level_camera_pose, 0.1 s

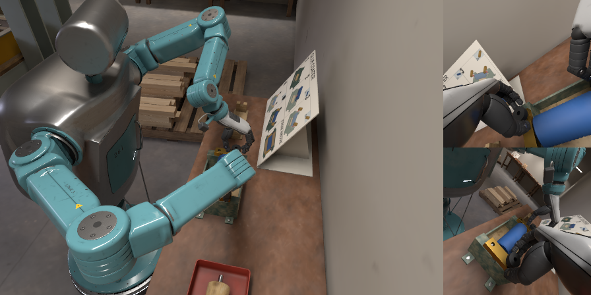R 27 655 525, 0 100 -1, 6 1 100, 34, tips 15 22 125, 23 71 126, 6 71 125. L 61 654 697, -1 100 -1, -100 -1 -6, 34, tips 15 -22 125, 24 -72 126, 7 -71 126. Base. Camera 767, 1 68 73, 100 -2 0
R507664381500600499506501600034t500500500i500500500m500500500 L515663424499600499400499494034t500500500i500500500m500500500 B500500500

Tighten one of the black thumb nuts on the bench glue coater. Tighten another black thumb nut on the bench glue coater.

R507664381500600499459501591034 L515664424499600499415499448034i500499500
